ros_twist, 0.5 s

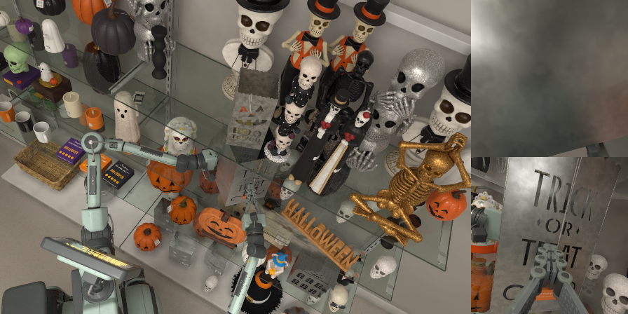R 667 197 1197, 21 97 10, 98 -21 0, 0. L 675 363 1189, 99 4 -10, -10 0 -100, 44. Camera 193 -443 2412, 30 52 -80, 94 -30 16

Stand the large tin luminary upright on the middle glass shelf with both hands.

right_twist: {linear: {x: 0.000, y: -0.047, z: 0.000}, angular: {x: 0.00, y: 0.00, z: 0.00}}
right_gripper: {position: 0.000}
left_twist: {linear: {x: -0.001, y: 0.042, z: -0.001}, angular: {x: 0.00, y: 0.00, z: 0.00}}
left_gripper: {position: 0.044}
